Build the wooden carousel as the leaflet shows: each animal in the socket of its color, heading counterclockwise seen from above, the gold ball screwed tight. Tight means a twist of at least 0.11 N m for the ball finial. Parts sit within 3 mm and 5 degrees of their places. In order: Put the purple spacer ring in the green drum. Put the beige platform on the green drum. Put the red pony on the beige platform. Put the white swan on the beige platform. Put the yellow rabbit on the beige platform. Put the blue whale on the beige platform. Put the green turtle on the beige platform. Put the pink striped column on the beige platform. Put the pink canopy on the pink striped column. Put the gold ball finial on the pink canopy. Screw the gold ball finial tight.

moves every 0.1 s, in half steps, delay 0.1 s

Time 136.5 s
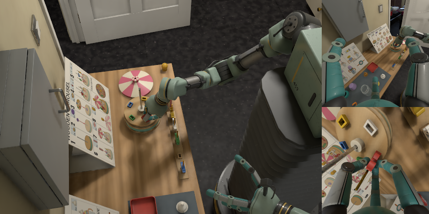C555 R480822463461592506536521409012t500476650i508504647m492504646e562786495 L540735351422525558549466580142t500582647i571459647m429459647e625778311

Rt500496499i504502500m496502500
Rt500496499i503502500m496502500
Rt500496498i503502500m496502500
Rt500495498i503502500m497502500
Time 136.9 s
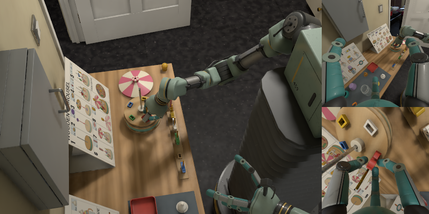C555 R480822463461592506536521409022t500471648i512507647m488507647e562786495 L540735351422525558549466580142t500582647i571459647m429459647e625778311

Rt500494499
hold
hold
hold
hold
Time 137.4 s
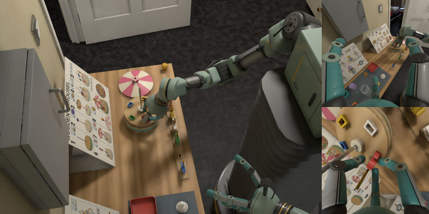C555 R480822463461592506536521409030t500465647i515508647m485508647e562786495 L540735351422525558549466580142t500582647i571459647m429459647e625778311

hold
hold
R502498502
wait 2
R502464500
R504430498
R511400495498496500500
R521398496500490500500
R534428500500470502500
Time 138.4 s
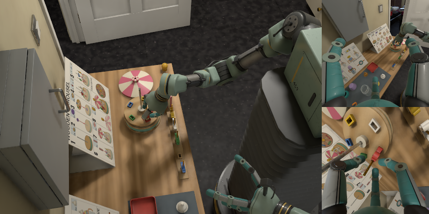C555 R481813463461592506536521409030t500465647i515508647m485508647e560785493 L540735351422525558549466580142t500582647i571459647m429459647e625778311

R546464501502452502500
R558498506504438502500e535516562
R562510505504432504500e543516569
R564516505502430504500e546514572
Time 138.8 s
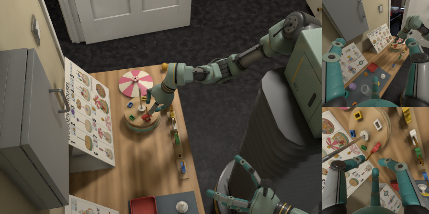C555 R488804462460591497556523420030t500464647i515508647m485509647e562786497 L540735350422525558549466580142t500582647i571459647m429459647e625778311

R562516505502430504500e545508569
R556518504502432502500e541502563
R554518504502432504500e538500557
R558526504500432504500e542502553
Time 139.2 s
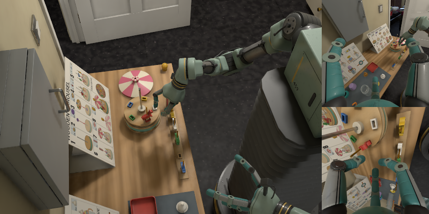C555 R498807463462591482583526451030t500464647i515508647m485509647e570788510 L540735351422525558549466580142t500582647i571459647m429459647e625779311

R564532503500432504500e549506548
R560538505500436504500e548506540
R550534504500442504500e539504530
R532524504500460504500
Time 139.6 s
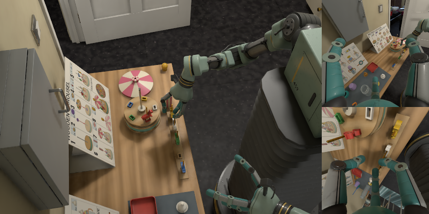C555 R508813463470590469595528487030t500464647i515508647m485509647e579789518 L540735351422525558549466580142t500582647i571459647m429459647e625778311

hold
hold
hold
hold
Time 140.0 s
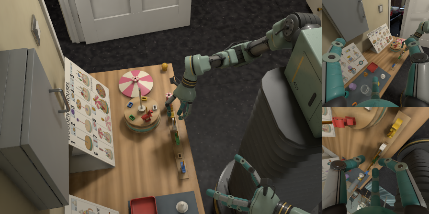C555 R512816463474589463596529504030t500464647i515508647m485509647e582789521 L540735351422525558549466580142t500582647i571459647m429459647e625778311

R502528500
R502558498
R502578498e532528467
R500574498500502500500e530526469
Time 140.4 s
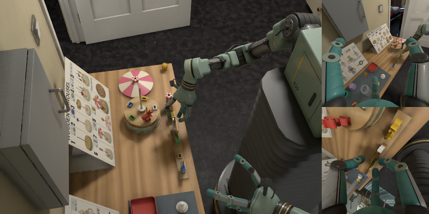C555 R512822462474589463596529504030t500464647i515508647m485509647e584790520 L540735351422525558549466580142t500582647i571459647m429459647e625778311

R500564500e523520472
R500552500e516514480
R498542500500500500500e510512483
R498534500e506508485
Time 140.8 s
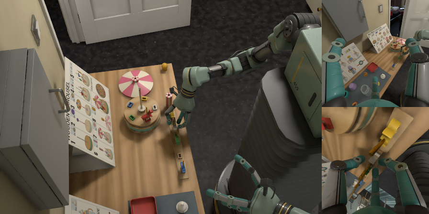C555 R512833462474590464596529503030t500464647i515508647m485509647e588794515 L540735351422525558549466580142t500582647i571459647m429459647e625778311

R498522500
hold
hold
hold
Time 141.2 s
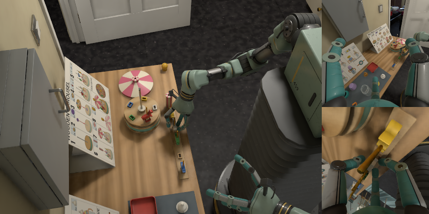C555 R511837462475590464596529503030t500464647i515508647m485509647e589795513 L540735351422525558549466580142t500582647i571459647m429459647e625778311

R502498502t500507500i496498500m504498500
Rt500505501
Rt500506501
Rt500506501i496498500m504498500
Rt500507500i496498499m504498500
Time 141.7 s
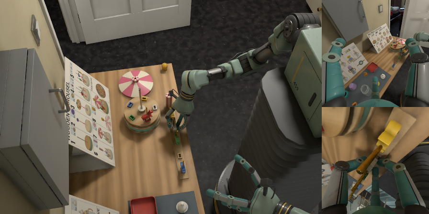C555 R511837462474590464596529503021t500471648i511506647m489507647e589795513 L540735351422525558549466580142t500582647i571459647m429459647e625778311

Rt500507500m504498500
Rt500508499i497499500
Rt500507500i497498500m502498500
Rt500507500i497496500m503496499
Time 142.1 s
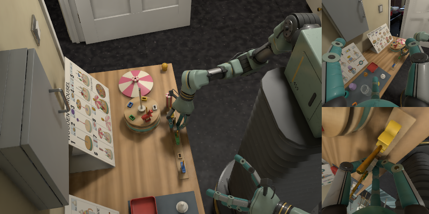C555 R511837462474590464596529503012t500478648i508506647m492506647e589795513 L540735351422525558549466580142t500582647i571459647m429459647e625778311

Rt500507499i496494498m504494497
Rt500509498i496493497m504492496
Ri498493497
Ri500493497m503491496
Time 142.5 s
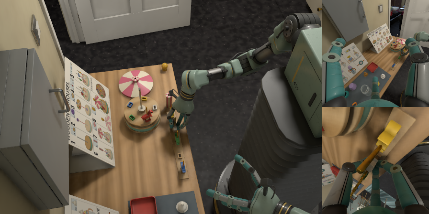C555 R512837462475590464596529503010t500479650i507505648m493505647e589795513 L540735351422525558549466580142t500582647i571459647m429459647e625778311

hold
hold
R502478500
R502458500
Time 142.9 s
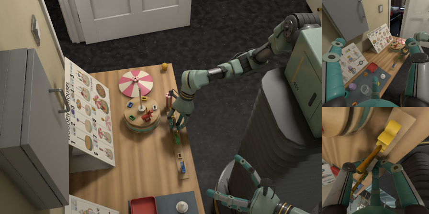C555 R512837462475590464596528503010t500478650i508504647m493505647e589795513 L540735351422525558549466580142t500582647i571459647m429459647e625778311

R500438502
R500432502498498498500e470482517
R497420506498498496500e457474521
R491412511499496494500e445464528
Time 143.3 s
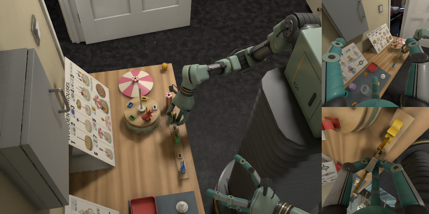C555 R511828462475590463596528504010t500478650i508504647m493504647e587793516 L540735351422525558549466580142t500582647i571459647m429459647e625778311

R466418530499496492500e432454533
R444436554497494490500e428446530
R424462572497494490500e431448523
R419480580497494490500e436454511
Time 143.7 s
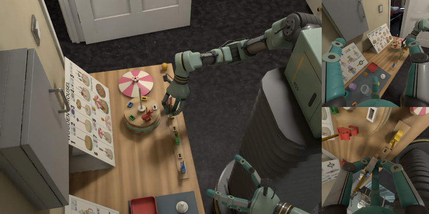C555 R505815468480590462597523506010t500478650i508504647m493504647e577786521 L540735351422525558549466580142t500582647i571459647m429459647e625779311

R421496576499496492500
R432504567499496494500
R453518545
R475528525
